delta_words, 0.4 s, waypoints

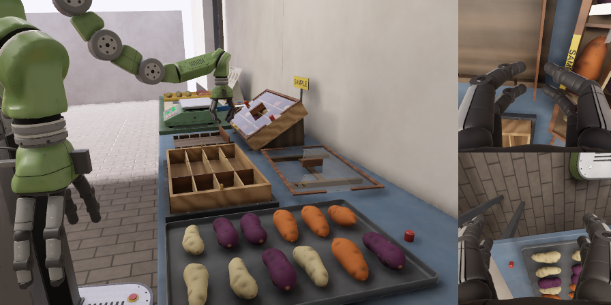R -244 253 396, 0 100 0, -8 0 100, 126, tips 18 -74 147, 18 74 147, -18 74 147, -18 -74 147. L -38 289 1375, -1 100 -1, 97 1 26, 24, tips 19 20 146, 18 -20 147, -18 -20 147, -18 20 147. Base. Camera 398, -1 31 95, 100 4 0

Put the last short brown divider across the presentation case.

R right 0i500500500m500500500r500500500 L right 1 down 16 away 31 tipaway 1 cw 3 close 1t500500500i500500500m500499500r500500500 B500500500
